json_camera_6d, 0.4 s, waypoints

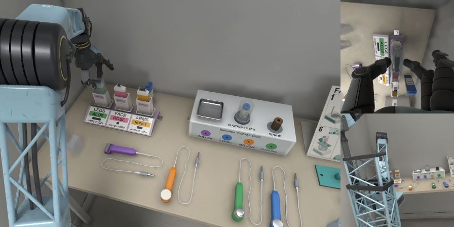R -330 -147 995, 1 63 78, 25 -76 60, 30, tips 0 -28 176, 30 98 175, 0 25 178, -30 101 174. Camera 831, -1 -66 -75
{"arm": {"position": [-0.330, -0.147, 0.995], "rotation": [-0.969, -0.184, 0.164, 0.247, -0.758, 0.603], "gripper": 0.030, "thumb": [0.000, -0.028, 0.176], "index": [0.030, 0.098, 0.175], "middle": [0.000, 0.025, 0.178], "ring": [-0.030, 0.101, 0.174]}}

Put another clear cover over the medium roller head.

{"arm": {"position": [-0.333, -0.164, 0.958], "rotation": [-0.969, -0.184, 0.164, 0.247, -0.759, 0.603], "gripper": 0.050, "thumb": [0.000, -0.040, 0.176], "index": [0.030, 0.121, 0.161], "middle": [0.000, 0.037, 0.178], "ring": [-0.030, 0.119, 0.162]}}
